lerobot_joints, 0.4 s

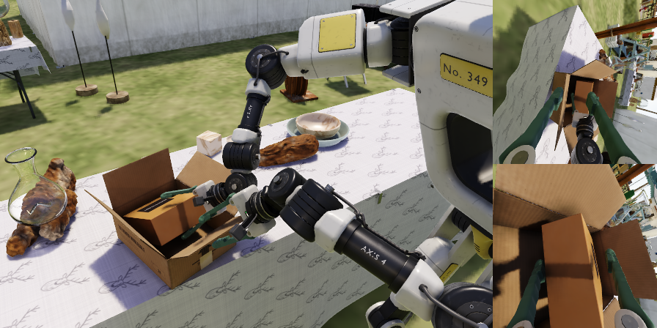R joints 94 38 -124 87 -23 -63 -97, 680 -420 139, 73 -39 -55, 28 -56 78, 124. L joints 68 3 -60 85 -40 -51 -35, 619 -162 279, 54 -52 -66, 29 -62 73, 50. Torso joints 534. Camera 750 484 856, -27 -81 -52, -95 32 -1
{"right_j1.pos": 94.2, "right_j2.pos": 37.5, "right_j3.pos": -124.4, "right_j4.pos": 86.9, "right_j5.pos": -22.6, "right_j6.pos": -63.3, "right_j7.pos": -97.0, "right_grip.pos": 100, "left_j1.pos": 67.7, "left_j2.pos": 2.5, "left_j3.pos": -60.2, "left_j4.pos": 85.5, "left_j5.pos": -40.0, "left_j6.pos": -51.3, "left_j7.pos": -34.7, "left_grip.pos": 41, "t1.pos": 534.2}

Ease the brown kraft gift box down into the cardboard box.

{"right_j1.pos": 91.3, "right_j2.pos": 33.7, "right_j3.pos": -128.2, "right_j4.pos": 80.8, "right_j5.pos": -17.8, "right_j6.pos": -63.1, "right_j7.pos": -97.1, "right_grip.pos": 100, "left_j1.pos": 67.7, "left_j2.pos": 2.5, "left_j3.pos": -60.3, "left_j4.pos": 85.4, "left_j5.pos": -39.9, "left_j6.pos": -51.3, "left_j7.pos": -34.7, "left_grip.pos": 41, "t1.pos": 534.3}
